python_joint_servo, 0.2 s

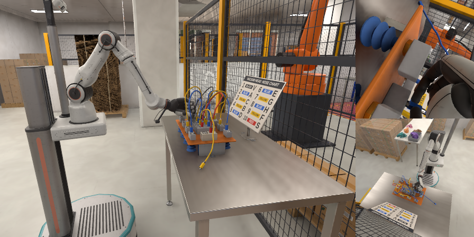R joints 23 30 122 -14 -57 -52, 729 -222 1010, 73 -61 -31, 62 78 -5, 0, tips 20 52 154, 28 79 157, 9 64 89, -14 61 79, -31 59 72. Torso joints 588. Base. Camera 205 -1385 1368, 31 91 -28, 95 -32 -1
arm.servo_j([0.409, 0.531, 2.121, -0.249, -0.992, -0.914])
arm.gripper.move(0.000)
arm.move_thumb(0.020, 0.052, 0.154)
arm.move_index(0.028, 0.079, 0.157)
arm.move_middle(0.009, 0.064, 0.089)
arm.move_ring(-0.014, 0.061, 0.079)
arm.move_little(-0.031, 0.059, 0.072)
torso.move(0.588)
base.move(0.000, 0.000, 0.000)

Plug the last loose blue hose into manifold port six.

arm.servo_j([0.421, 0.534, 2.132, -0.252, -1.001, -0.915])
arm.move_thumb(0.027, 0.074, 0.142)
arm.move_index(0.030, 0.056, 0.143)
arm.move_ring(-0.014, 0.062, 0.079)
